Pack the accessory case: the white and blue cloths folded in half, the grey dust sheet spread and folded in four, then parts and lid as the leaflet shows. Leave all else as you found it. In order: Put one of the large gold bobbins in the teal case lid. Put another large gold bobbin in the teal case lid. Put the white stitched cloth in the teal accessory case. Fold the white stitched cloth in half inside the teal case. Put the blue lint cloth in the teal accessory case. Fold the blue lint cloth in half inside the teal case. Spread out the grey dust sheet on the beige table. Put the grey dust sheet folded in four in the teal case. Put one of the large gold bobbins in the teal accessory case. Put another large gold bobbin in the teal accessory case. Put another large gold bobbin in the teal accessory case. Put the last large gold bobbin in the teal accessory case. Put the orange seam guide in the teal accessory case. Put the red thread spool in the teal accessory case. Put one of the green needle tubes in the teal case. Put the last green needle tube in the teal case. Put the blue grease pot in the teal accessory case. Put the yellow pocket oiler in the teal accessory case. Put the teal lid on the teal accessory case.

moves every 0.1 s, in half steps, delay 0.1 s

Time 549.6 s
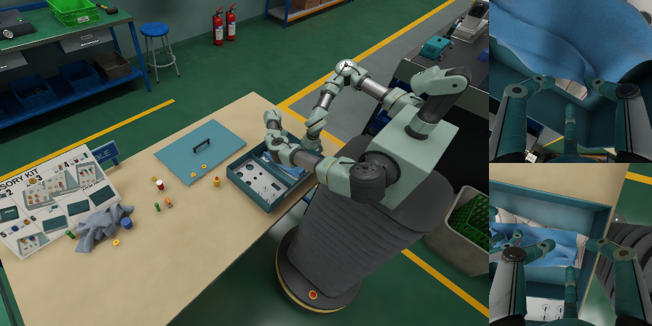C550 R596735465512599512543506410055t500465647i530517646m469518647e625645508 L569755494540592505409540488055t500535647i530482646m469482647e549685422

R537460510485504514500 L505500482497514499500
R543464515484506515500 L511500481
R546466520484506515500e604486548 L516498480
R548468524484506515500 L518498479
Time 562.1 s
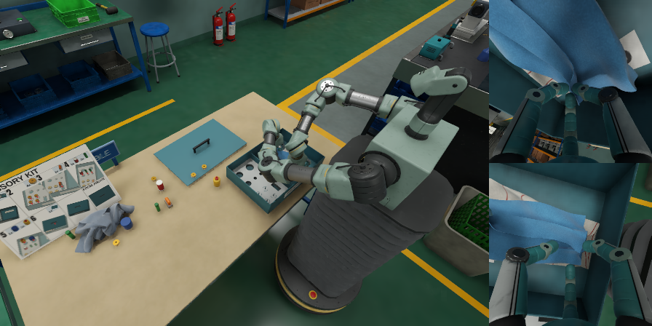C550 R584749455529591529548512413044t500470647i526515647m474515647e601655484 L561757493529591529420540454006t500511646i509495647m491495647e541695405

Lt500495500i495503500m505503500
Lt500494499i494504499m505503499
Lt500498499i494505499m506504499
Lt500494497i494505496m506504497
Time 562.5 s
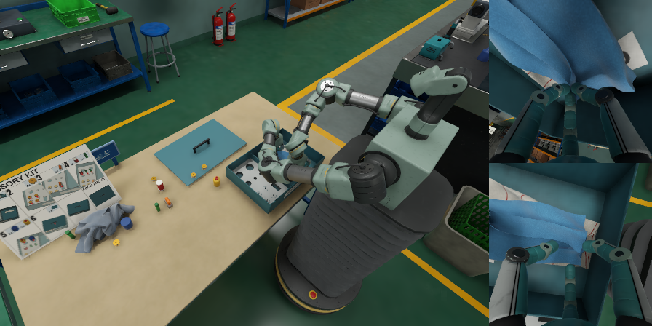C550 R584749455529591529548512413044t500470647i526515647m474515647e601655484 L560757492529591529420540454001t500510648i506495649m494496648e540695405

Lt500489495i489508492m511507493
Lt500484492i484510488m516509489
Lt500484492i483511488m517510488
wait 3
L503496501498500501500
L504492502497500502500
L502486503494500506500
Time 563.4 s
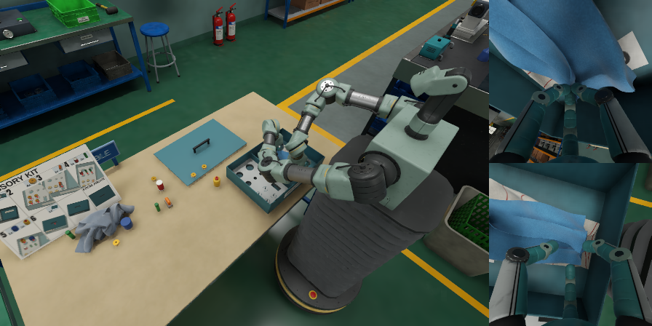C550 R584749455529591529548512413044t500470647i526515647m474515647e601655484 L560757492529591529420540454000t500510648i506495648m495496648e540695405

L503480505492502510500
L503474508489502512500
L504470510485502514500
L504468510486502516500
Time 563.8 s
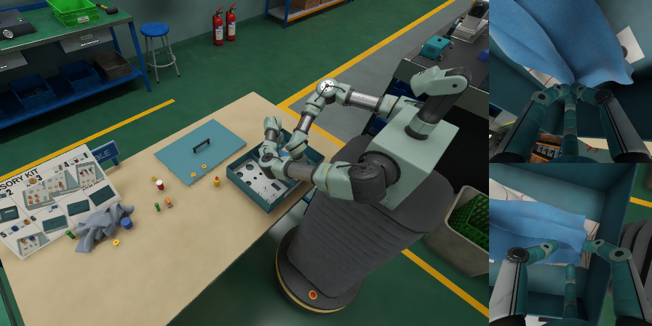C550 R584749455529591529548512413044t500470647i526515647m474515647e601655484 L560755493525593525418534454000t500510648i506495648m495496648e541692408

L504468510486504516500
L505470508486504516500
L503474508487502513500
L503480505490502511500
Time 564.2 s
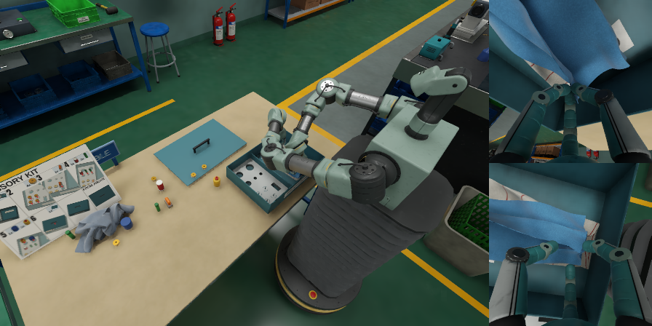C550 R584749455529591529548512413044t500470647i526515647m474515647e601655484 L561750495517597517415523453000t500510648i506495648m495497648e542685415

L501486502
L503490501
L502494499498500501500
hold
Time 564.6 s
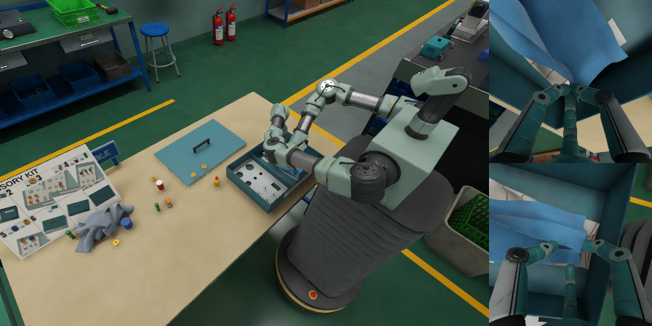C550 R584749455529591529548512413044t500470647i526515647m474515647e601655484 L561748496513598513414517452000t500510648i506495648m495497648e544682418

hold
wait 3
R500498500
R499500503 L501494497
R495504508 L501490497499500498500
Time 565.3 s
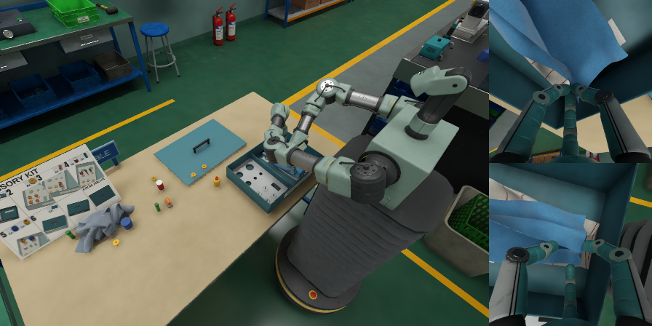C550 R584749455529591529548512413044t500470647i526515647m474515647e601655484 L561748496512598512414517452000t500510648i506495648m495497648e544681419

R493508514 L498486497
R490510518 L498484497498500497500
R489512519 L497484495496500498500
R489512519 L497482495496500498500
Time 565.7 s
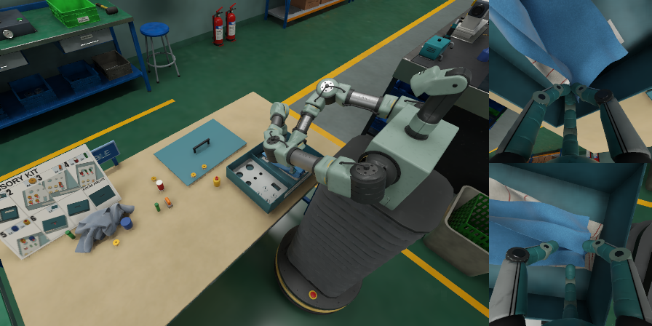C550 R583751457529591529548512413044t500470647i526515647m474515647e601656485 L560746496513598512414517452000t500510648i506495648m495497648e543680419

R487512520 L497482495496500498500
R487512520 L498482497498500497500
R490510521 L498484497
R495510518 L500488496
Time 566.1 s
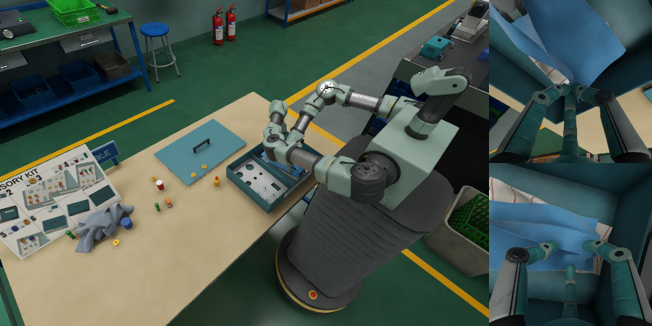C550 R581753461529591529548512413044t500470647i526515647m474515647e602657485 L559744495515598510414518452000t500510648i506495648m495497648e543679419

R501508516 L500492496499500498500
R506508513
R509506511
R512504511
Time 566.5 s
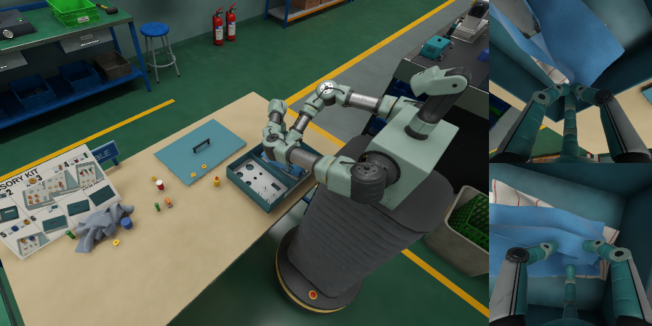C550 R580755464529591529548512413044t500470647i526515647m474515647e603658486 L559743495516598509414519452000t500510648i506495648m495497648e542678419

R512500511
R515498512
R515498512
R515498512
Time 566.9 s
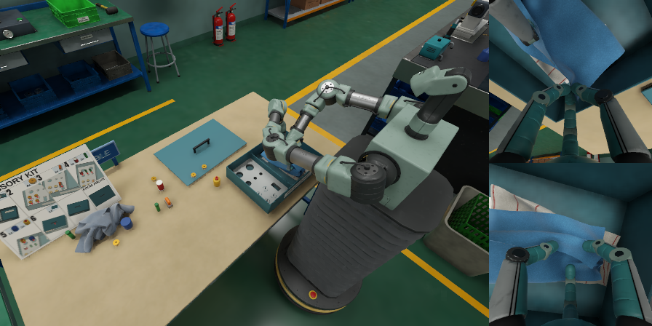C550 R582756466529591529548512413044t500470647i526515647m474515647e604659488 L559743495516598509414519452000t500510648i506495648m495497648e542678419

R514496510
R513494509
R513492509
R512490507
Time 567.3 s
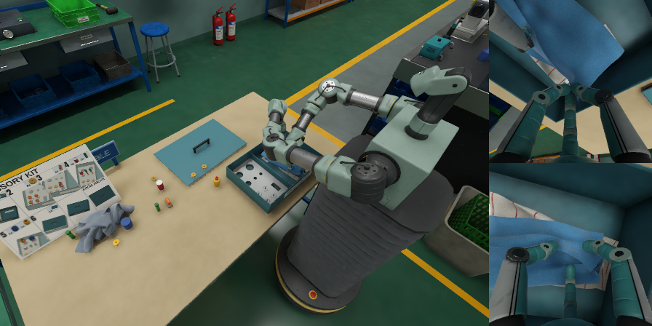C550 R584756468529591529548512413044t500470647i526515647m474515647e606658490 L559743495516598509414519452000t500510648i506495648m495497648e542678419

R512488507
R510488505
R512488507
R510490505
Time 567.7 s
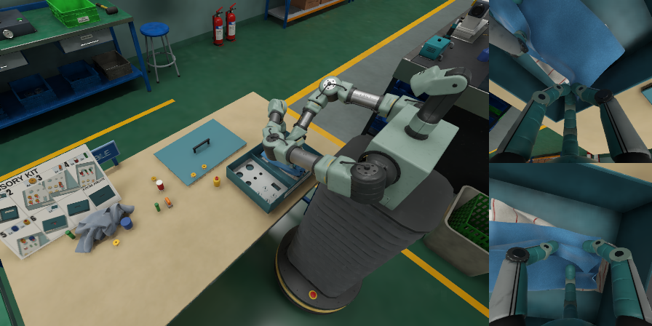C550 R585754469529591529548512413044t500470647i526515647m474515647e607657492 L559743495516598509414519452000t500510648i506495648m495497648e542678419

R512490504
R508492502
R506494501
R503496501
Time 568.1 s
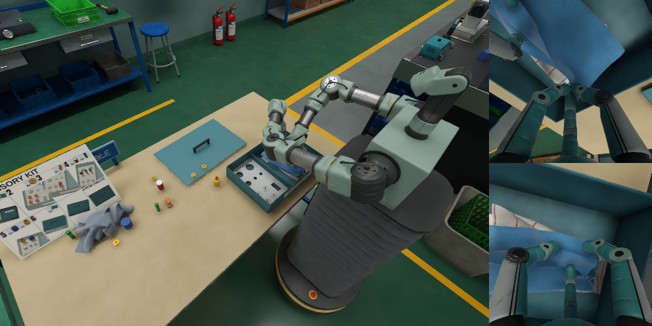C550 R587753470529591529548512413044t500470647i526515647m474515647e608655493 L559743495516598509414519452000t500510648i506495648m495497648e542678419

hold
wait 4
R502496499
R502494499
R501490497
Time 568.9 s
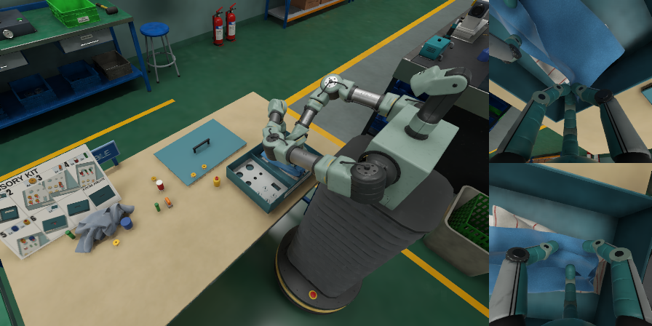C550 R587753470529591529548512413044t500470647i526515647m474515647e608655493 L559743495516598509414519452000t500510648i506495648m495497648e542678419

R501488497
R501486497
R501486497
R500484496
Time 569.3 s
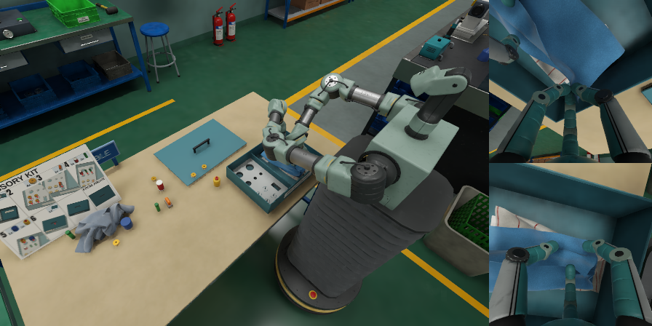C550 R587751470529591529548512413044t500470647i526515647m474515647e608654493 L559743495516598509414519452000t500510648i506495648m495497648e542678419

R498486494 L501494497498500501500
R495488492 L500490496496500500500
R489490490 L497486495493500500500
R484492486 L496482493492500498500
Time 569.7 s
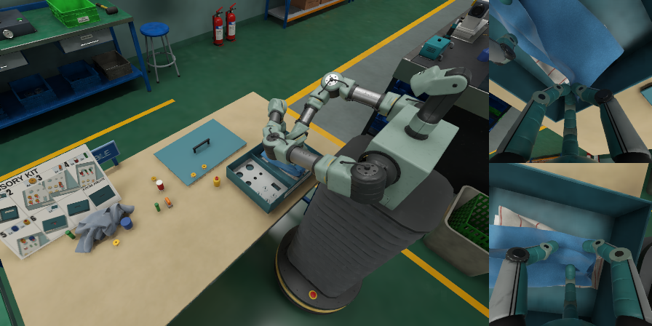C550 R586749469529591529548512413044t500470647i526515647m474515647e608653493 L559742495516598508414518452000t500510648i506495648m495497648e543677420

R481494486 L493480493491500496500
R482494483 L494480490489500498500
R481496486 L494480490489502498500
R483494485 L495480492490502499500
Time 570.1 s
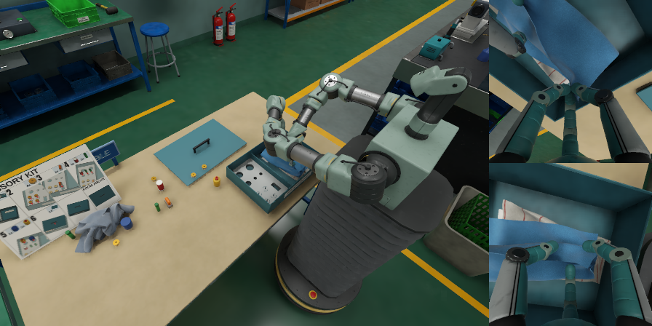C550 R583749467529591529548512413044t500470647i526515647m474515647e606653491 L557740494517598502415516451000t500510648i506495648m495497648e543674422

R483496485 L495480492490500499500
R483494485 L494480490490500499500
R481494486 L492480491489500498500
R481494486 L492480491491502496500
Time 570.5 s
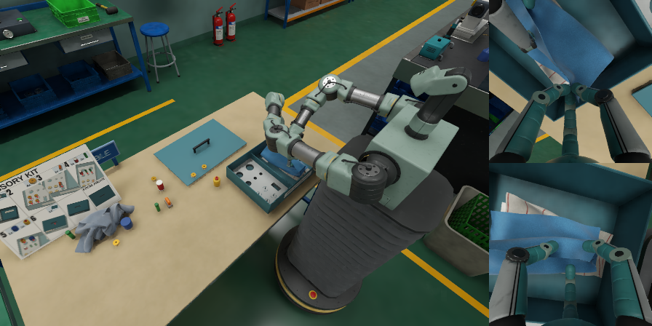C550 R580748465529591529548512413044t500470647i526515647m474515647e604653488 L556737492518598496414514450000t500510648i506495648m495497648e544671424

R481496486 L495482492492502498500
R488496489 L496484493493500500500
R493496493
hold
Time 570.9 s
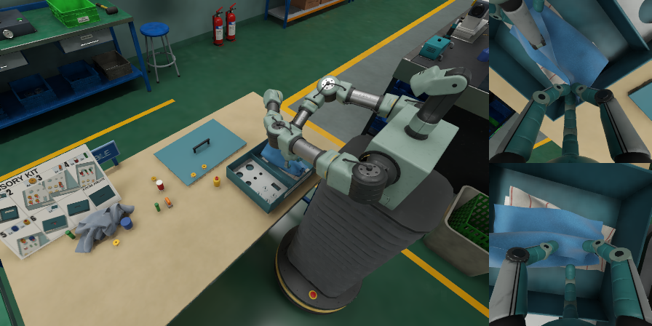C550 R577748463529591529548512413044t500470647i526515647m474515647e602653485 L555734491519598491414512450000t500510648i506495648m495497648e546668426

hold
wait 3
L503498493
hold
hold
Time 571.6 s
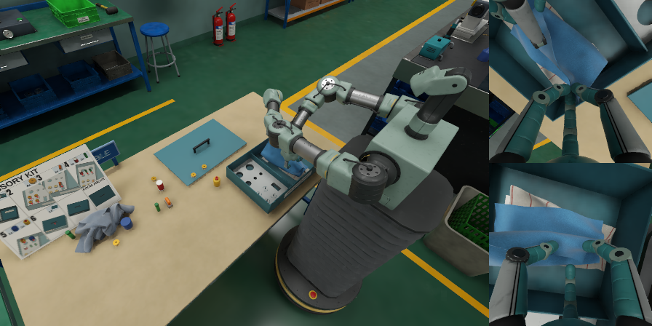C550 R576748463529591529548512413044t500470647i526515647m474515647e601653485 L555734491519598491414512450000t500510648i506495648m495497648e546667427

L502496496
hold
hold
R502498499502502499500t500492500i507504500m494504500
R501498497503504501500
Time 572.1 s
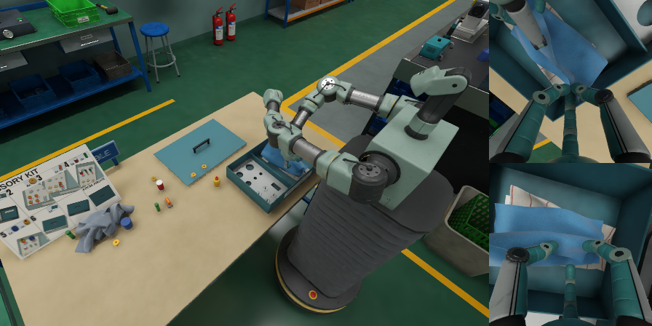C550 R576748463529591529548512413045t500469647i526515647m473515647e601653485 L555734491519598491414512450000t500510648i506495648m495497648e546667426

R500498496508512505500
R497498495513518509500
R497498495516524511500
R497498495518524510500
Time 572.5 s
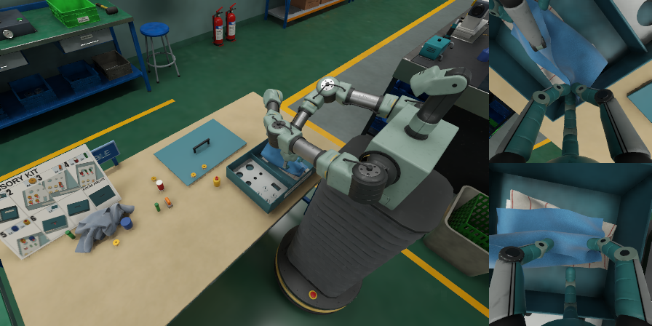C550 R576748463528591531541518411059t500462647i533519647m468519647e601653484 L554734491519598491414512450000t500510648i506495648m495497648e546667426

R496498493518526510500
R494498494518526510500
R494498494519528511500
R495498496519526511500
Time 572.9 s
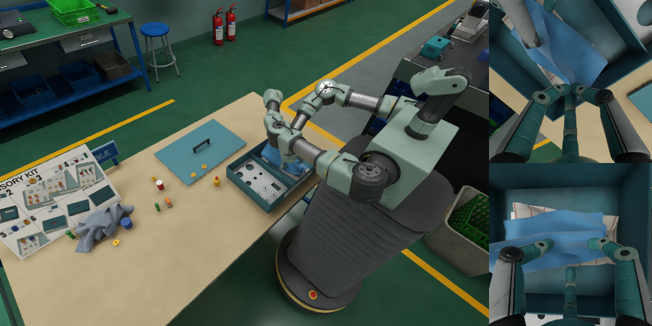C550 R575748462529589536526529408060t500462647i533519647m468519647e599654481 L554734491519598491414512450000t500510648i506495648m495497648e546667426

R497500495518524510500
R496502498515522509500
R497504499512516507500
R498508504508510505500e500520496
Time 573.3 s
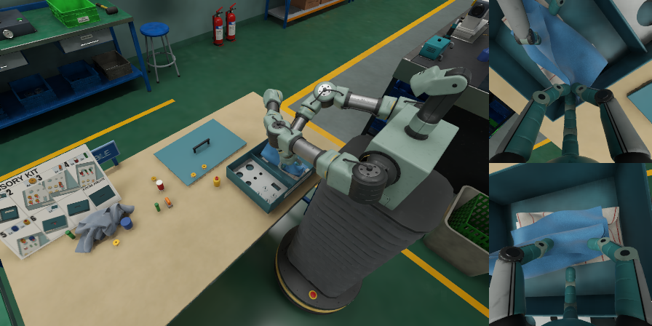C550 R574748462529586541511539409060t500462647i533519647m468519647e597655478 L554734491519598491414512450000t500510648i506495648m495497648e546667426

R498512508e504526502
R499514510e511528510
R500514512
R503512512
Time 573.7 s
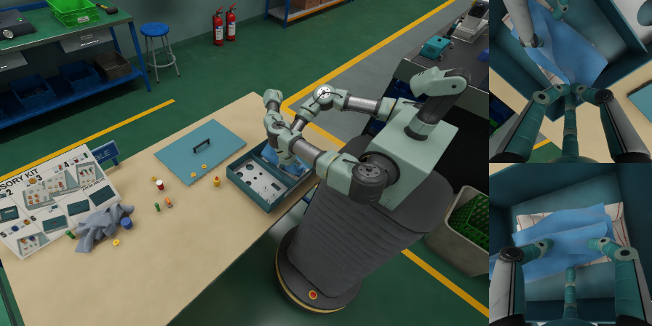C550 R573750463529586542508542409060t500462647i533519647m468519647e597659478 L554734491519598491414512450000t500510648i506495648m495497648e546668426

R506510510
R509504511
R512500511
R515498512
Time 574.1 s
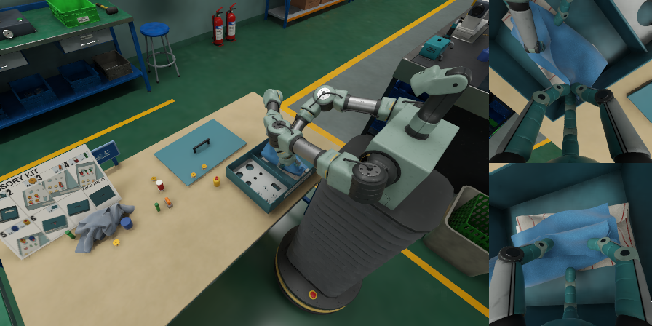C550 R574752465529586542508542409060t500462647i533519647m468519647e598661479 L554734491519598491414512450000t500510648i506495648m495497648e546667426

R516498511
R516496511
R516496511
R515496512
